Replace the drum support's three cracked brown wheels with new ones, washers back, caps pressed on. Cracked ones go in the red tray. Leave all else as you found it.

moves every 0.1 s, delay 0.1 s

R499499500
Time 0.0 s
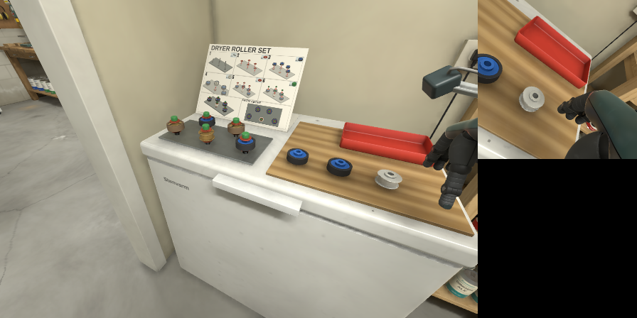C534 R587558318499600500550500586096t515488623i521606624m504606625r487607622l472604602e616544234 E530534

Rm500498500
Ri498500500m500481499r500489501l500498501
R498500499i496500500m500456485r500458494l502476507
Ri495500500m502444462r502436467l506446496
Rm502457456r503448447l507438468
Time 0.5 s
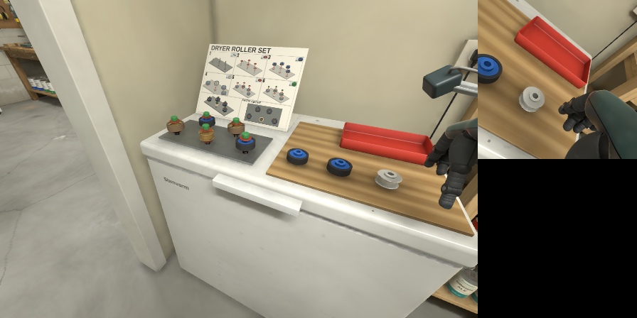C534 R587558318499600500550501586081t515488623i518606624m504563610r488564615l474579609e616544234 E530534

Ri498500500m502481468r502475456l504461454
Rl502488462
Rm500499494
Rm500500495r500501495l501500494
R499498500l500500498
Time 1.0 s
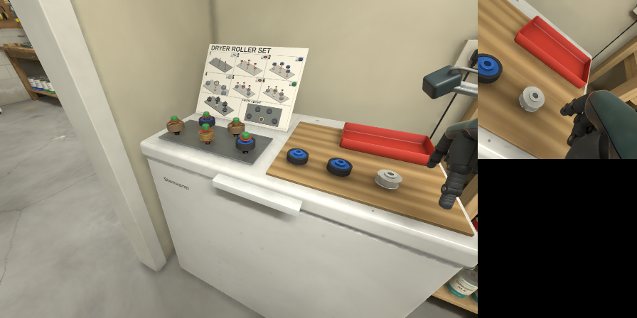C534 R587558318499600500550501586072t515488623i516605624m506543576r490539570l479539561e616544234 E530534

R499494500e500496500
R498489500e500490499
R498484499e500485499
R498480499e500483500
R499476500e500481501
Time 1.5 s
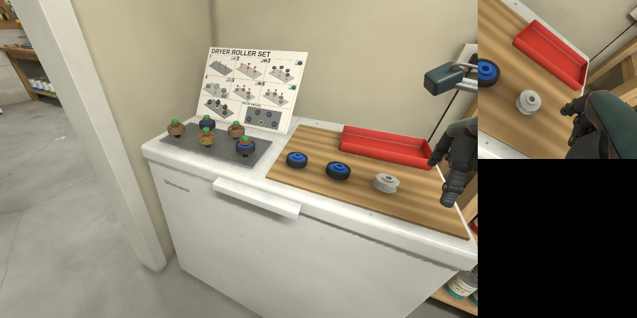C534 R587556318499600500550501586072t515488623i516605624m506544574r490540567l478539560e616544234 E530534

R499477500e500480500
R498479500e500480499
R498481499e500482499
R499483499e501485499
R499482500e501484500
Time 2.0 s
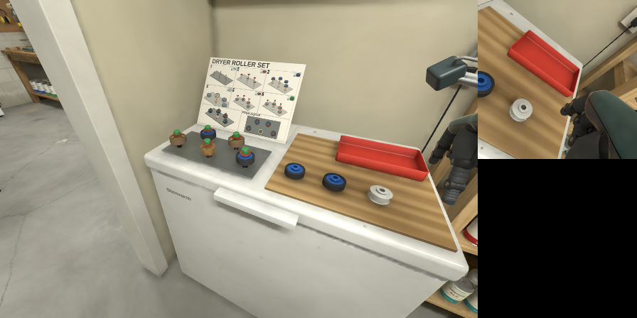C534 R587555318499600500550501586072t515488623i516605624m506544574r490540567l478539560e616543234 E530534

R499480500e501481500
R498477500e500478499
R498478499e500480499
R498481499e501483499
R499481500e501481499
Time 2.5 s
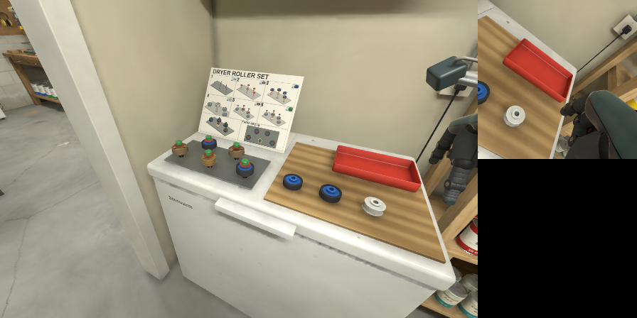C534 R587556318499600500550501587072t515488623i516605624m506544574r490540567l478539560e616544234 E530534

R499478500e501479499
R498475499e500477499
R498477499e500479499
R498480500e500481499
R499483500e501484499
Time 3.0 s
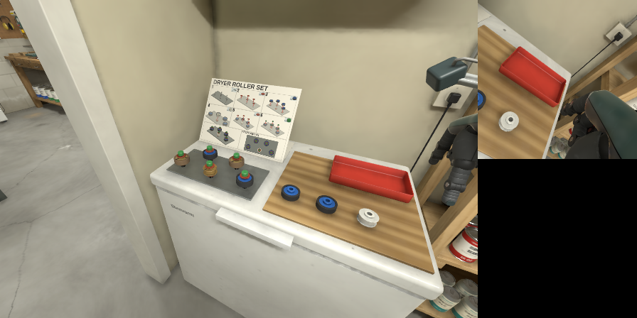C534 R587555318499600500550501586072t515488623i516605624m506544574r490540567l478539560e616543234 E530534

R499481500e501482500
R499478499e501480499
R498476499e500478499
R498480500e500481499
R498482500e500483500
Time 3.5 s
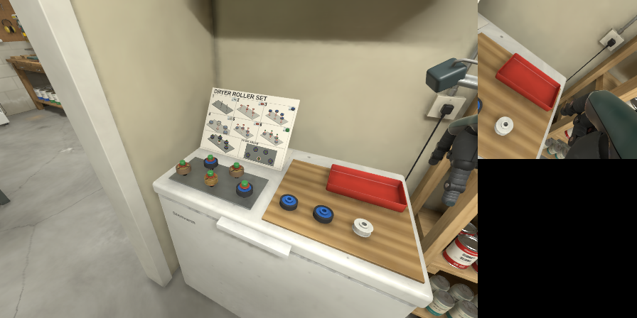C534 R587555318499600500550500586072t515488623i516605624m506544574r490540567l478539560e616543234 E530534

R498482500e501483500
R498482499e501482498
R498486499e502484498
R499491499e501489498
Re501497499
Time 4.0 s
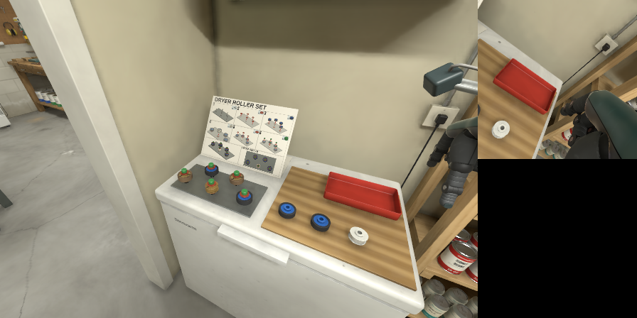C534 R587558318499600500550500586072t515488623i516605624m506544574r490540567l478539560e616544234 E530534

hold
hold
R498499500
hold
B501500502
B503502509
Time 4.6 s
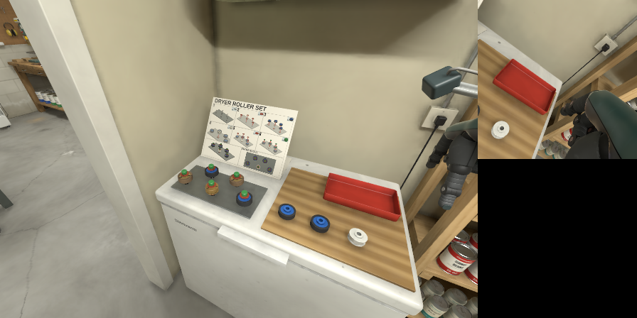C534 R587558318499600500550501586072t515488623i516605624m506544574r490540567l478539560e616545234 E530534

B507505523
B512508538
B516511551
B519513561
B521515569
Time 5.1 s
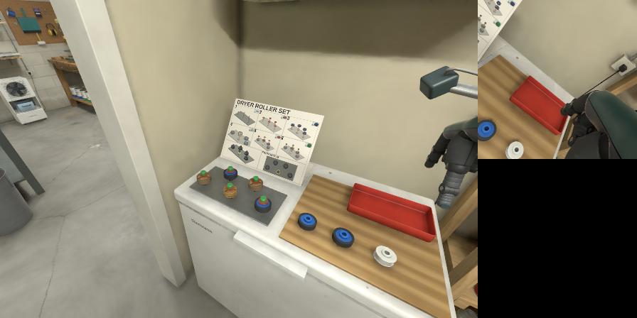C534 R586558319499600500550501587072t515488623i516605624m506544574r490540567l478539560e616545235 E530534

B523516574
B523517576
B523516575
B522515572
B520514564
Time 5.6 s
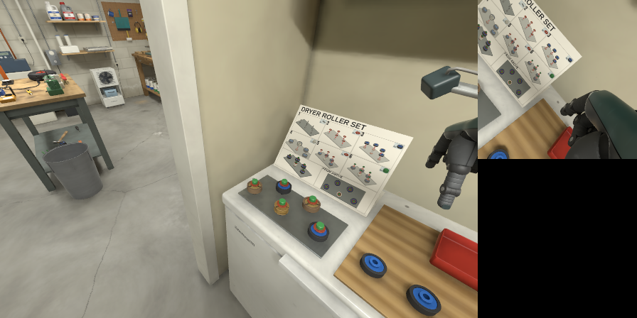C534 R586558318499600500550501587072t515488623i516605624m506544574r490540567l478539560e616545234 E530534

B516512554
B513509542
B509506529
B504503514
hold
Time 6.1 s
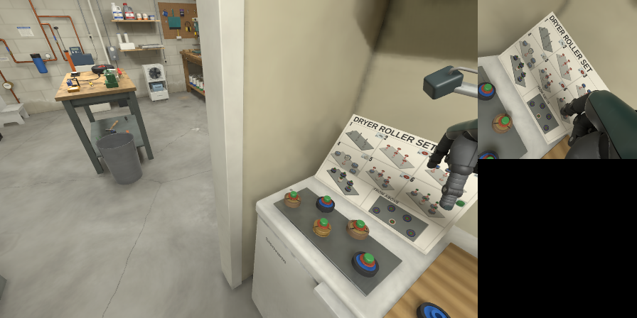C534 R587558317499600500550501586072t515488623i516605624m506544574r490540567l478539560e616545233 E530534

hold
hold
hold
hold
hold
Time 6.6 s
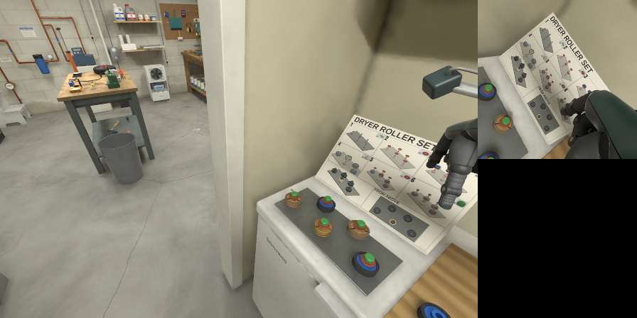C534 R587558318499600500550501586072t515488623i516605624m506544574r490540567l478539560e616545234 E530534

hold
hold
E496501
E479504
E449511
E415518
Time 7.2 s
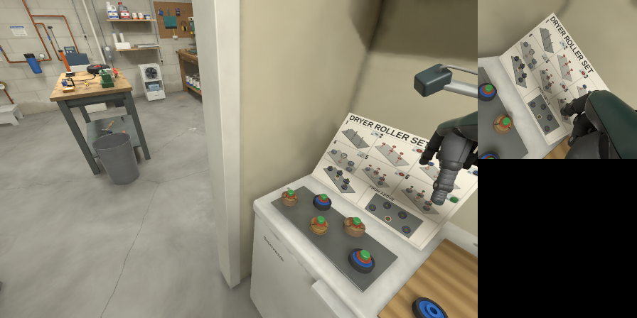C535 R580557324499600500544501590072t515488623i516605624m506544574r490540567l478539560e615544242 E526535

E385525
E366528
E360529
E370527
E393523
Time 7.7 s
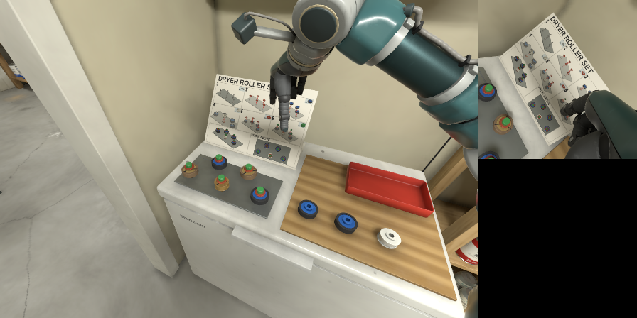C543 R504554354500600499479501598072t515488623i516605624m506544574r490540567l478539560e582541311 E488543

E428516
hold
hold
hold
hold
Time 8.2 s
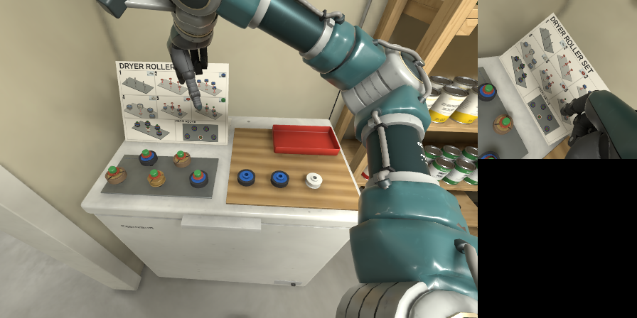C546 R473553351500600499456501590072t515488623i516605624m506544574r490540567l478539560e559540329 E474546

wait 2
R498502499
R494512503500501500500t500506501i499495501
R489524509500502500500t500511501i499489501
R485535514500503500500t500512501i500488501
R482541516500503500500t500511500i500487496
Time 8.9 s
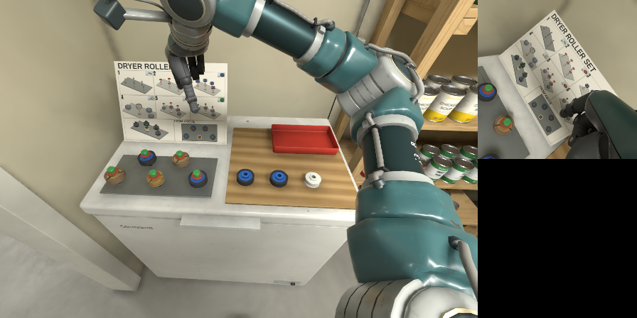C546 R469560354500600499457501590060t515496624i515597625m506544574r490540567l478539560e556544331 E474546

R481544516501503500500t500510494i500487488
R480544516501503500500t500512487i501487483
R481544517501504500500t500511483i501490486e487518504
R481544517501504501500t501509487i502490493e487517503
R481544517501504501500t501511493i500497498e486517503
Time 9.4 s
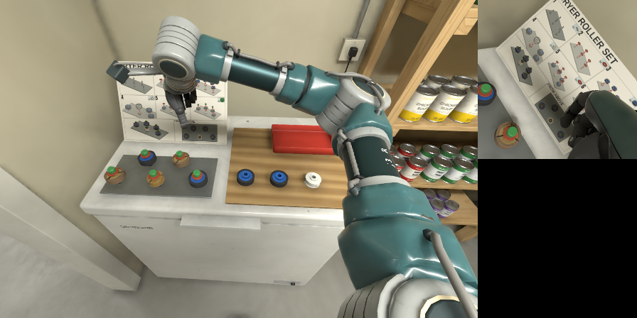C546 R460585363501600500463501593031t516514611i516577608m506544574r490540567l478539560e550555333 E474546

R482546516500503500500t500504498i500495500
R483545515500503500500t500505499
R485546513501503500500
R490541508i500499500
R495534504501501501500t500499500i500498500r500500499
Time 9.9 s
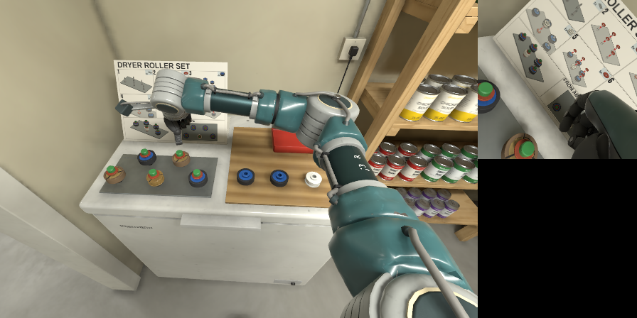C546 R452607372501600500468500595020t516522606i517571608m506544574r490540567l478539560e542564333 E474546

R498519501t500502499i501494498m500500498r500500497l501500498
R499506499t501500500i500499500m501500500r500500499l501500500
Rt501501500i500502500
Rm500500501r500500501l500500501
hold
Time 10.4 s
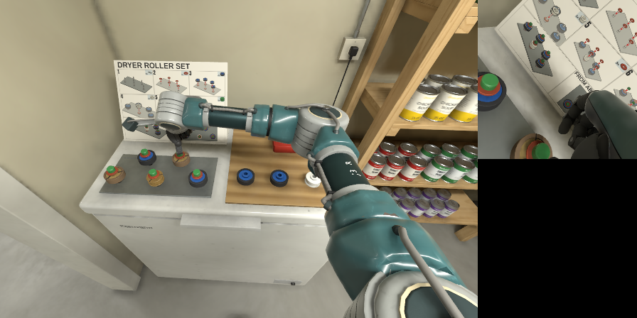C546 R451614372500600500468500595019t517523606i517569607m507544574r490540565l479539559e541567333 E474546

hold
R500499498
R500498498
hold
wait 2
R500510497t500504500i500496500
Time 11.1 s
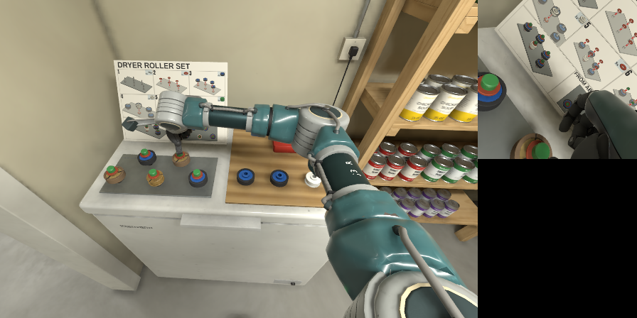C546 R451614372500600500468500595019t517523606i517571607m506543574r490540566l479539560e541567333 E474546

R500520496e498507499
R500523496t500504500i500496500e500509498
R499518498500500500500t500503500i500496500e498506499
R499511498i500496500e499506499
Rt500502500i500495500e499502500
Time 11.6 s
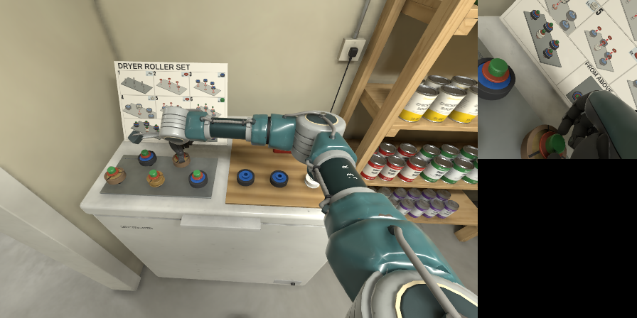C546 R451624371500600500469500595011t517528606i518565607m506543574r490540566l479539560e541571332 E474546

Rt500502500i500495500
Rt500503500i500501500
Rt501500500i500499499
Rt501505498i502493497m500500499r500500499l500500499
Rt501511495i503486493m500500497r500500497l501500497
Rt501516492i503482490
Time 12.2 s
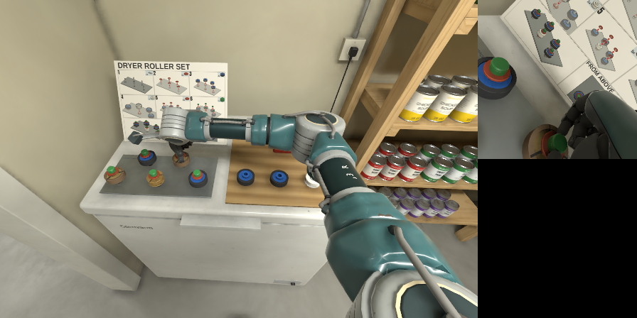C546 R451624371500600500469500595008t518531606i518563608m506543573r490540565l479539559e541571332 E474546

R500498498m500500497r500500497
R499495498t501516492i501483490m500500497r500500497l501500497
R499490498t501516492m500500497
R502484498t502516492i497483490m500500497r500500497
R509479500i500482489m500500497r500501497l500500498
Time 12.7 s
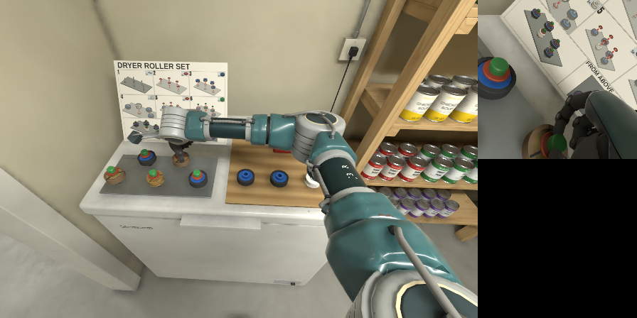C546 R451622371500600500468500595006t517532606i520562609m506544569r490540561l479539555e542569332 E474546

R525484502t503514492i502483490m500500497l500500498
R539490504t502510495i502488494m500500497r500501497l500500498
R549495505t501506496i501491495m500500497l500501498
R552498505m500501498r500501498e546495489
R553500504m500501498e546494486
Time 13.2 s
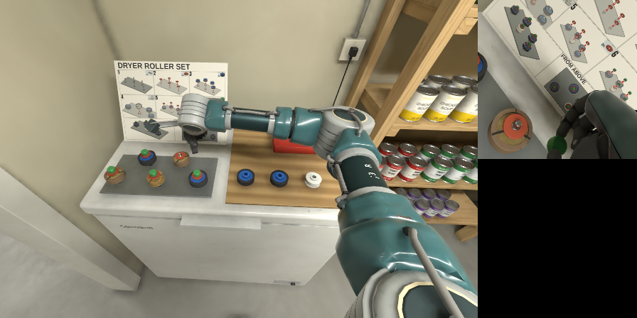C546 R468616374500600500469500595007t518531606i518562608m506544564r490541557l479540552e560567329 E474546

R552500504m500501499r499501499l500501500e545495483
R552503505e542497481
R550507505e538497480
R542520504499501499500
R531533502
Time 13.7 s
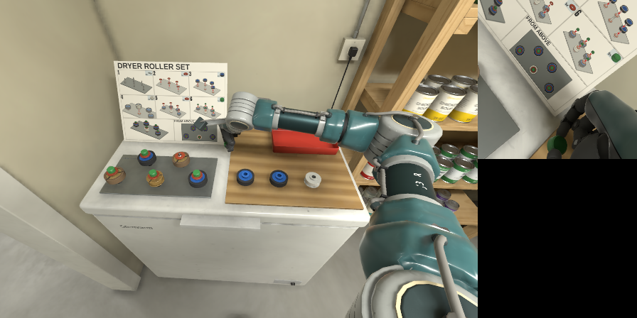C546 R495618377500600500469500595007t519531606i518562608m506545563r490542556l478541551e581565320 E474546

R517541501
R506540500
R500530499
R499518499t500505498i501493497r500501500l500501500
Rt500502499i500498499l500501500
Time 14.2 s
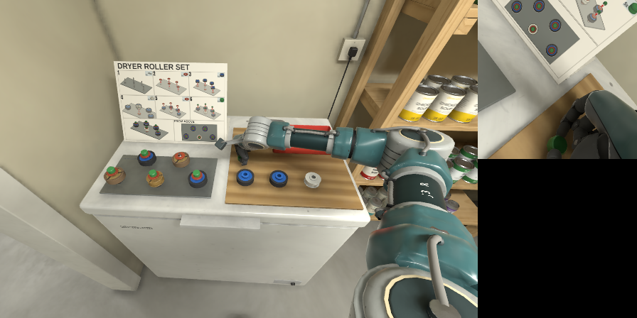C546 R502637378501600499469501595007t519531606i518562608m506545563r490542556l478541551e583571318 E474546

Rt500499500i500501500r500499500l500499500
Rt500498500r500499500l500499500
Rt500497501i500502500
Rt500497501i500502500
Rt499494501i499506500m500500502r500500501l501500501
Ri499506499m500499506r500500502l501498503
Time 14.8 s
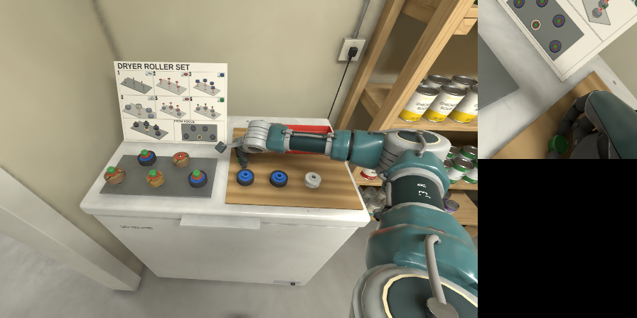C546 R502638378501600499469501595012t519528607i518565608m506545563r490541556l478541551e582571318 E474546

Rm500498507r500499506l501499505
Rt499499499m500499507r500499505
Rm500500506l501500502
Rr500500502l500500502
Rr500500502
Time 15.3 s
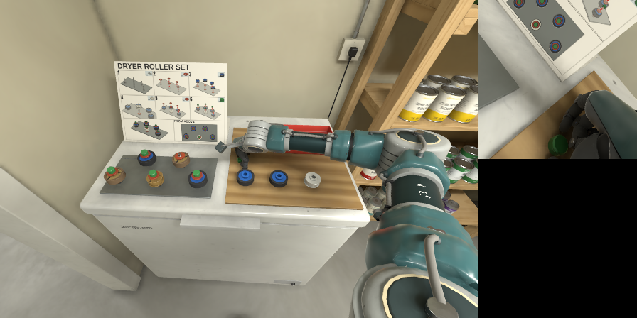C546 R502638378501600499469501595019t517523606i517571608m506543572r490540562l479539556e582571318 E474546

Rm500500501r500500502l500500502
Rr500500502l501500502
R499497498r500500502
R499485498
R499470498l500500501
R496457497e503484501
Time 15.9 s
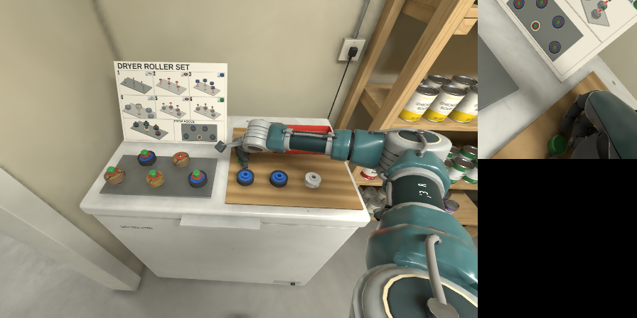C546 R502634377501600499469501595019t517524606i517571608m506543574r490540566l479539559e583569318 E474546

R491452495
R478457490
R465468485
R455482481
R451493479e466502518
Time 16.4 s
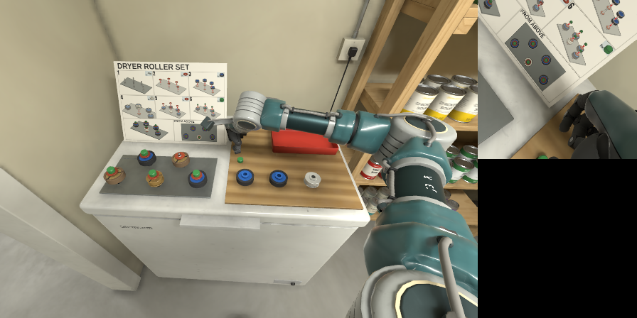C546 R491614373500600499469501595019t517524606i517571608m506543574r490540566l478539560e575565323 E474546

R450499478e463503517
R450500478e459503516
R450500478e457503514
R450499478e454502512
R450499478
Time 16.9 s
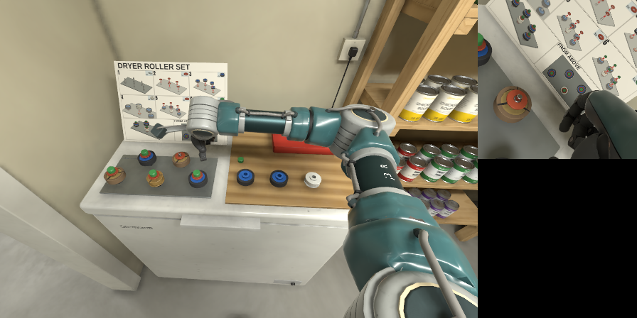C546 R465613362500600499469501595019t517524606i517571608m506543574r490540566l478539560e553566331 E474546

R450500478
R450501478
R452503479
R462510483e462506498
R474515488e474507497
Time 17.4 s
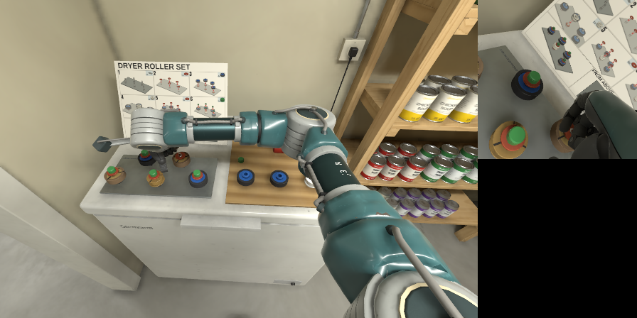C546 R440614352501600499469501595019t517524606i517571608m506543574r490540566l478539560e529568333 E474546

R487511494e488505498
R496504497e496503499
Re501500500
hold
hold
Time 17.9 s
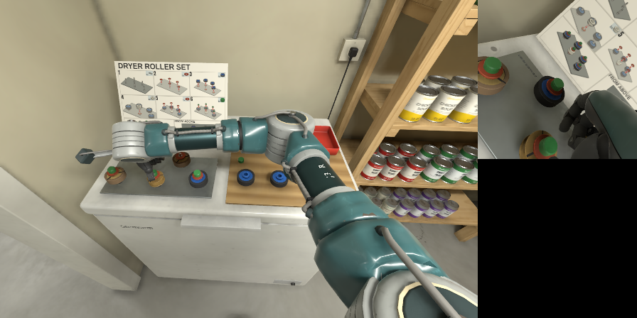C546 R435618350500600499469501595019t517524606i517571608m506543574r490540566l478539560e526570332 E474546

R499506500t500503500i500497500
R499513501t501505500i501495500
R499515501
R499510500t500503500i500495500
R499505498i500495500
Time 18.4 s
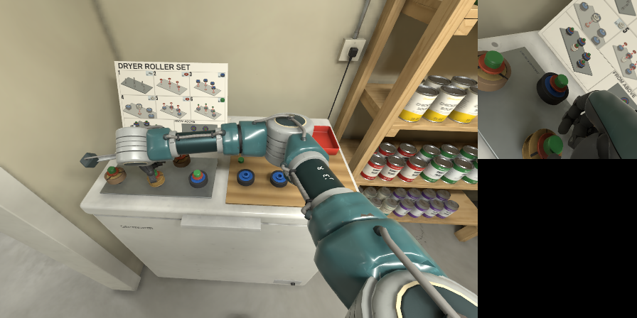C546 R435623350501600499469501595012t518528606i518566608m506543574r490540566l478539560e526572331 E474546

Rt500501500
R500500499t500502500i501495500
Rt500503500i500500499
Rt500502499i500497498
Rt501509496i502491495m500500498r500500498l501500498
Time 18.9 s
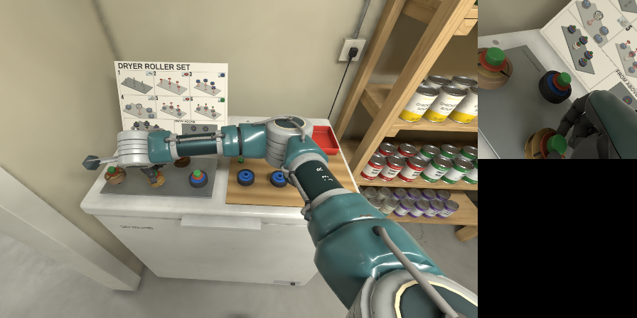C546 R435624350501600499469501595008t518530606i518563607m506543574r490540565l479539559e526573332 E474546

Rt502514493i503485492m500500497r500500497
Rt501516492i503484491m500500497l501500497
R500498498t501517492i503483491m500500497r500500497l501500497
R499495498m500500497r500500497
R499490498m500500497l500500498
R503484500m500500497r500500497l500500498
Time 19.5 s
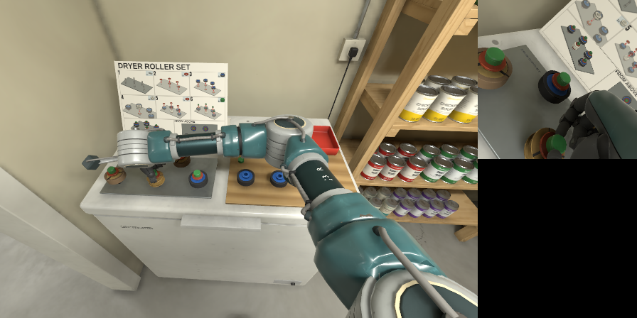C546 R435623350501600499469501595007t518531606i518562609m506543569r490540561l479539555e526572331 E474546

R508479504
R523483514t502519490i503481489m500500497r500501497l500501498
R536491524e536492503
R543496530e543494501
R545498530t502519489i503481488m500501498r500501498l500501498e544497498
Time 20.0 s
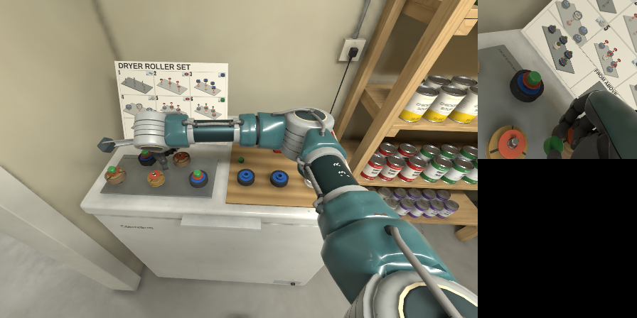C546 R448616360500600500469501595006t518531607i519561609m506543565r490541558l478540553e540568333 E474546

R545499529e541497496
R544500529e540496494
R544499530m500501499r499502499l500501499
R545499530
R546500530501500500500
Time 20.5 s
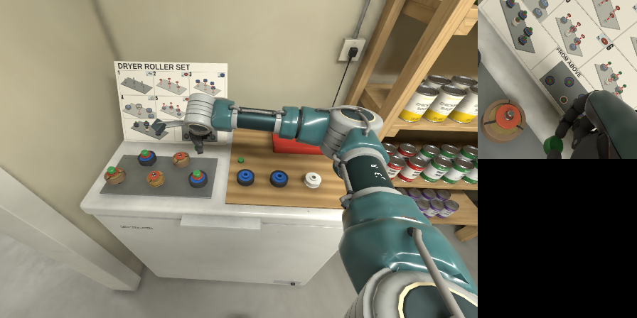C546 R472616376501600499469501595007t518531607i519561609m506545563r490543556l478542551e560567330 E474546

R545500530
R544501530e527495490
R543505529
R538518525
R530533520
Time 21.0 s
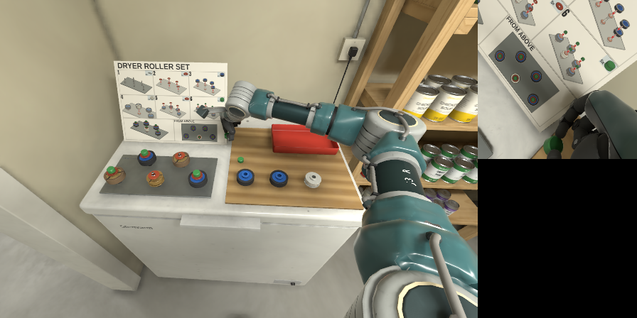C546 R494619392500600500469500595007t518531607i519561609m506545563r490543556l478542551e573566324 E474546

R518541512
R508541505
R502531500
R500518499t501515492i502485491
R500507498t500505498i500495498
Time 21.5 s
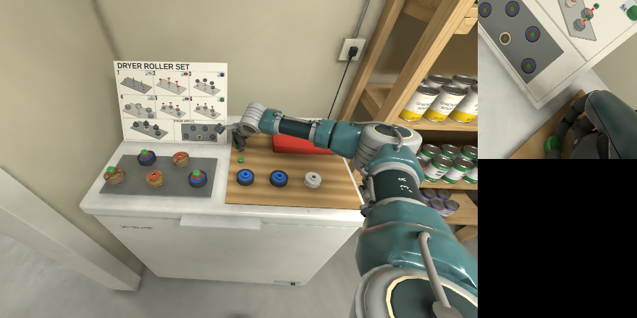C546 R500636396500600500469500595008t518531607i518561609m506545563r490543556l478542551e573572323 E474546

R500505498500500500500t500500501i501500500
Rt501498500i501501500
Rt501497501i501502500
Rt500496501i500503500
Rt499494502i499507500m500499502r500499501l500499501
